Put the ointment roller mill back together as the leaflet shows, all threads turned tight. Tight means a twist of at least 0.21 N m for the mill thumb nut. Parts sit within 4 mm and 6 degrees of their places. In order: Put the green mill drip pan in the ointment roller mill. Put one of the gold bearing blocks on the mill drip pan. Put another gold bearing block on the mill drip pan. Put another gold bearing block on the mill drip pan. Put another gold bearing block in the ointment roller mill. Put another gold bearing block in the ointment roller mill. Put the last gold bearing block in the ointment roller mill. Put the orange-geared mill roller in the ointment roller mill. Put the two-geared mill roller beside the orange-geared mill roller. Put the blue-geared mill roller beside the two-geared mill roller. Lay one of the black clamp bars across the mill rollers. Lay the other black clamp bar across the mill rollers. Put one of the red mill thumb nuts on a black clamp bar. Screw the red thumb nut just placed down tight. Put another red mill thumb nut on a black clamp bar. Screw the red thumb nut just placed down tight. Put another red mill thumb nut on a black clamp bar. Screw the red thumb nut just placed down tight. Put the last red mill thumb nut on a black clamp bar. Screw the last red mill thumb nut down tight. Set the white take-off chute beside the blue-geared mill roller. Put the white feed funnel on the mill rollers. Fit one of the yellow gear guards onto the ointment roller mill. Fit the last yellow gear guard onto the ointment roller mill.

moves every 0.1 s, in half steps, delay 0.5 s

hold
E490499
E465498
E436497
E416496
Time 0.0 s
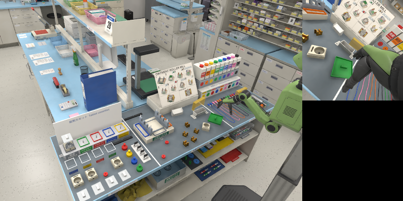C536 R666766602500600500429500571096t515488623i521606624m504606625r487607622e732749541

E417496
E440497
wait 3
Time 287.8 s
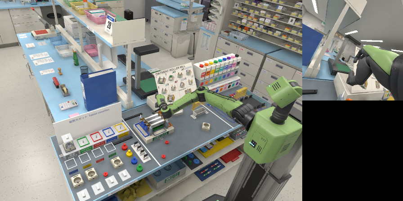C536 R525742594478568570499428570018t517524606i517571608m506543574r490540566e602705566

B545497435
B540497442
B531498456
B521499472
R503496498 B510499487
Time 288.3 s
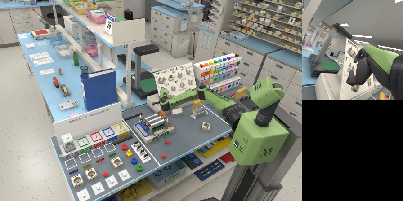C536 R538743618496568573515428568018t517524606i517571608m506543574r490540566e606705572

R501496497
R501496497
hold
hold
hold
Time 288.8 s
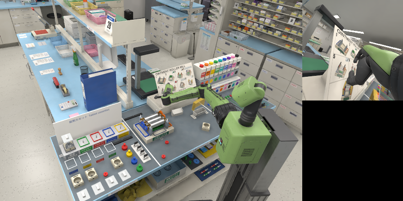C536 R548743631507568573525428565018t517524606i517571608m506543574r490540566e609705575

hold
hold
R488504491495494499500 B500500500
R469512483486488496500
R452514473481482495500
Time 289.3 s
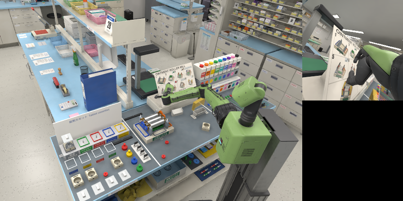C536 R548743631507568573525428565018t517524606i517571608m506543574r490540566e609705575

R437510467477478493500
R424498466474476492500
R418488467473476493500
R411482471472478496500
R410480476472478496500
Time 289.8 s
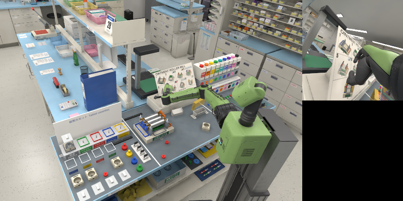C536 R544744628504573569520432571018t517524606i517571608m506543574r490540566e609706575

R409488479472478496500
R409498479472478496500
R409510479472478496500
R408522482475476496500
R412536484476474495500
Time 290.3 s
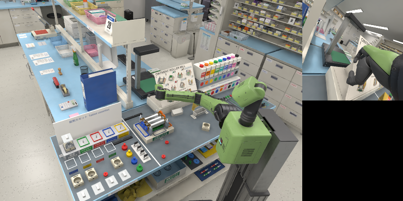C536 R523743619496588548500452588018t517524606i517571608m506543574r490540566e601718570

R416548484479472492500
R426562485482470490500
R438570485484470489500
R454570485487474489500
R472564484489478490500
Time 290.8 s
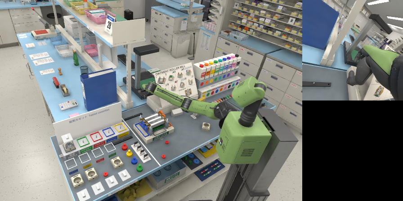C536 R496747613493598520476479595018t517524606i517571608m506543574r490540566e574725556

R487552486493484492500
R495538491496488493500
R500520496
hold
R500502500500500500500
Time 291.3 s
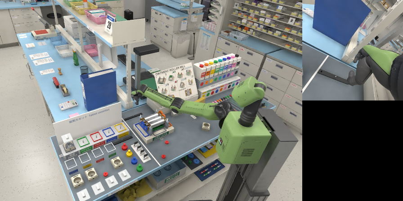C536 R482762608500600506454495588018t517524606i517571608m506543574r490540566e559718547

R501500502
hold
hold
R500500500
R500508500e500510500
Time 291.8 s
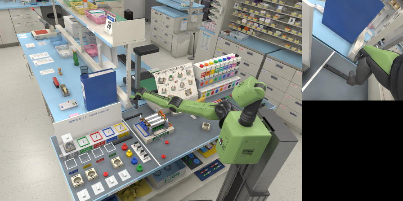C536 R481769606504600503447499585018t517524606i517571608m506543574r490540566e555714544

R500522500e500524500
R500536500e500538500
R500548500e500546500
R500558500e499548498
R499558498e499548498
R499550498e500546500
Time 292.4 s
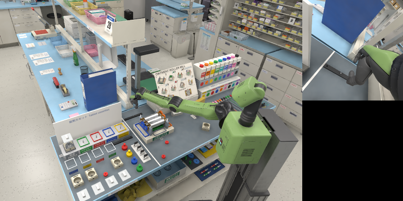C536 R481771606503600503447499585018t517524606i517571608m506543574r490540566e555716544

R500544500e500546500
R500544500e500546500
R500544500e500546500
R500540500e500546500
R500530500e501544502
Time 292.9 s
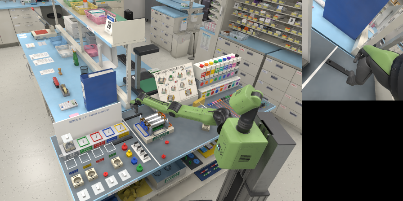C536 R481784606503600503447499585018t517524606i517571608m506543574r490540566e554729544

R500518500e501528502
hold
hold
hold
hold
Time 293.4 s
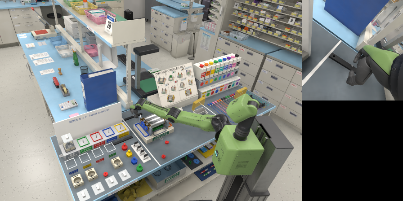C536 R481796606503600503447499585018t517524606i517571608m506543574r490540566e555741544

R498500501
R493494504499498503500
R490490506499498505500
R492502507499498505500
R498518508500498507500
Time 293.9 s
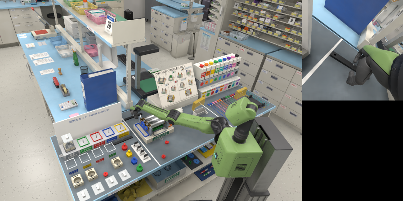C536 R481797606504600503447499585018t517524606i517571608m506543574r490540566e555742544

R500524504
R501520502
R502512499501500502500e499502498
hold
Rt500505500i500495500
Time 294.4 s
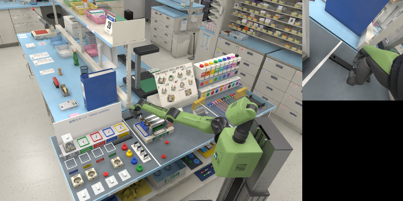C536 R479797608500600502446498584018t517524606i517571608m506543574r490540566e553738544

hold
Ri500495500
Ri501495500
Ri501495500
Rt501501500i501495500
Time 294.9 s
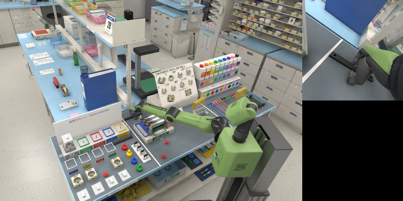C536 R480801608498600503446496584018t517524606i517570608m506543574r490540566e552736544

Rt500503500i500495500
Rt500504500i500495500
Rt500501500i500499499
Rt501501499i501497498m500500499r500500499
Rt501504498i501495497m500500497r500500497
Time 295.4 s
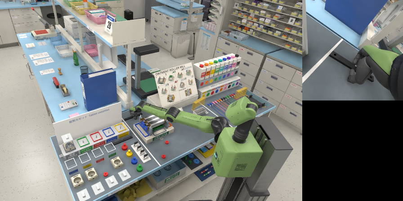C536 R480801608498600503446496584009t517529606i518563608m506543574r490540566e552737544

Rt501505497i501494497
R499500498m500500497r500500497
Rt500506498i501492497m500500497r500500497
Rm500500497
R500500500m500500497r500500497
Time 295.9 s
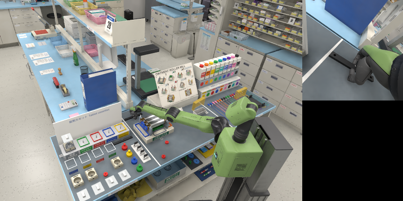C536 R480801608498600503446496584006t518530606i518560608m506543573r490540566e552737544

Rt500506497m500500497r500500497
R500498500
R500490500m500500497r500501497e500490500
R500478500e500478500
R500466500e500466500
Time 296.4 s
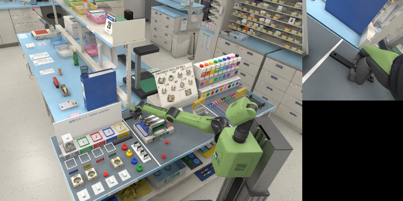C536 R479801608498600503446496584005t518531607i518560609m506543568r490540561e552737544

R502456499m500501498r500501499e500460500
R500446500e500454500
R500442500e500452500
R501446497e500452500
R501452497e500454500
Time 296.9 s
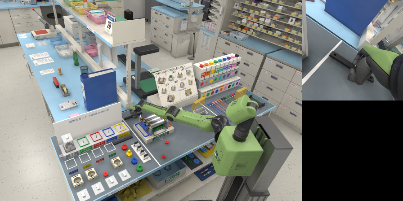C536 R479798608498600503446497584005t518531607i518560609m506543564r490541557e552734544

R501454497e500454500
R502454499e500454500
R502454499e500454500
R502452499e500454500
R502452499e500454500
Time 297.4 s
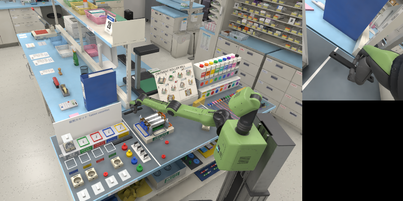C536 R479784608498600503446497584006t518531607i518560609m506544563r490542556e552723544

R502452499e500452500
R502454499e500454500
R502452499e500454500
R501454497e500454500
R501454497e500454500
